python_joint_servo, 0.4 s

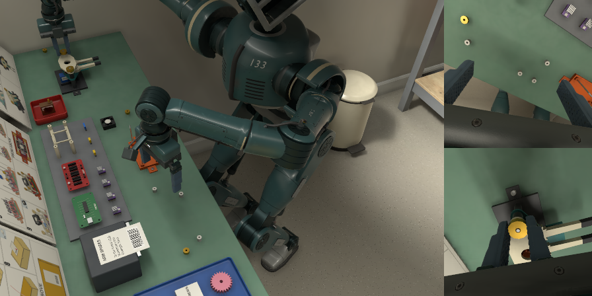R joints -21 107 17 78 -74 89 104, 397 -580 907, 0 0 -100, -93 36 0, 22. L joints 109 28 -89 79 -75 103 -127, 508 134 991, 0 0 -100, 0 -100 0, 110. Torso joints 258. Base. Camera 899 772 1839, -47 -51 -72, -75 66 2
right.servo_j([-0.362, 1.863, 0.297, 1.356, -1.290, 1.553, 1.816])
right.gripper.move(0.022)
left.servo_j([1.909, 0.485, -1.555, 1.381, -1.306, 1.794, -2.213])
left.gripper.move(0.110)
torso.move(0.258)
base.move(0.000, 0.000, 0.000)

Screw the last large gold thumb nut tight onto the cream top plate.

right.servo_j([-0.361, 1.864, 0.297, 1.356, -1.290, 1.555, 1.817])
right.gripper.move(0.012)
